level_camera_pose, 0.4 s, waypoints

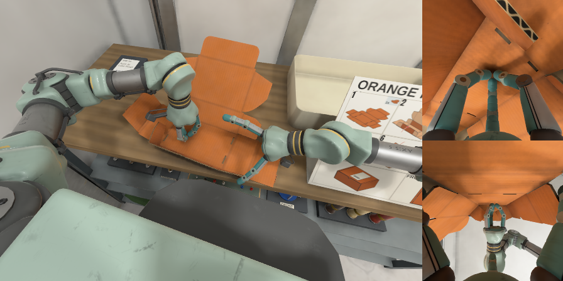R 82 467 310, -78 53 34, -59 -42 -69, 142, tips 0 -109 127, 95 54 129, -92 53 131. L -84 507 376, 0 100 0, -73 0 68, 6, tips 0 11 146, 10 -6 146, -9 -6 146. Base. Head 19 55. Camera 1364, 0 82 57, 100 0 0
R520617328422553534441458431142t500500500i500500500m500500500 L479627344500600500427500568006t500500500i500500500m500500500 B500500500 E500500

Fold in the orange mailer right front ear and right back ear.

R521615327423554534441458431142t500499500i500501500m517491513 L479630344500600500428500569010t500501502i501499502m498500502
